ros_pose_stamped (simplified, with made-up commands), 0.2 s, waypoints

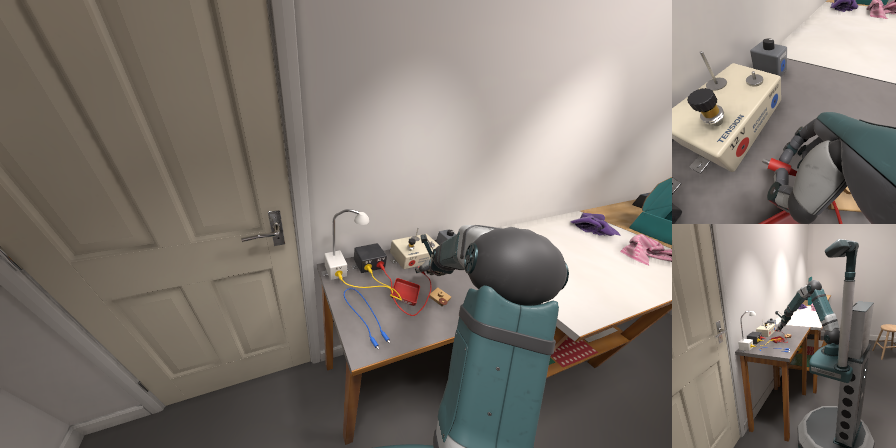R 621 -189 52, 44 42 -79, 27 -91 -32, 1, tips 17 35 106, 20 57 108, 7 45 63. Base. Camera 30 167 664, 84 -5 -54, -6 -100 0
pose: {position: {x: 0.6214, y: -0.1890, z: 0.0522}, orientation: {x: -0.942, y: -0.093, z: -0.255, w: 0.196}}
gripper: {position: 0.0008}
thumb: {thumb_x: 0.0170, thumb_y: 0.0350, thumb_z: 0.1061}
index: {index_x: 0.0197, index_y: 0.0570, index_z: 0.1083}
middle: {middle_x: 0.0067, middle_y: 0.0447, middle_z: 0.0631}
base: {forward: 0.0000, left: 0.0000, turn_left: 0.000}

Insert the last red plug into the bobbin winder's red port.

pose: {position: {x: 0.6455, y: -0.1935, z: 0.0273}, orientation: {x: -0.940, y: -0.091, z: -0.266, w: 0.195}}
gripper: {position: 0.0000}
thumb: {thumb_x: 0.0211, thumb_y: 0.0500, thumb_z: 0.0981}
index: {index_x: 0.0213, index_y: 0.0420, index_z: 0.0981}
middle: {middle_x: 0.0067, middle_y: 0.0446, middle_z: 0.0632}
base: {forward: 0.0001, left: 0.0000, turn_left: 0.000}
